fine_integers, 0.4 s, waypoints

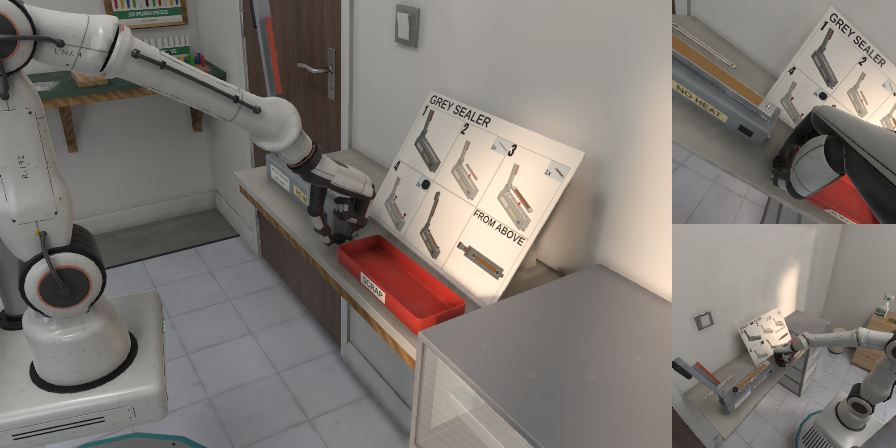R 544 118 35, 0 1 -100, 98 20 0, 10, tips 21 45 176, 22 89 177, 10 64 89, -14 61 80, -31 60 72. Base. Camera 255 -848 592, 25 85 -47, 96 -28 0
54371,11769,3547,-19820,-24262,-182,1019,2145,4480,17559,2207,8905,17706,954,6353,8940,-1418,6059,7978,-3141,5965,7216,0,0,0

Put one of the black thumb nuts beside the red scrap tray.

54324,11725,2350,-19846,-24280,-200,792,2151,4528,17560,2198,8861,17709,945,6326,8947,-1481,6017,8029,-3090,5963,7204,-1,-1,0
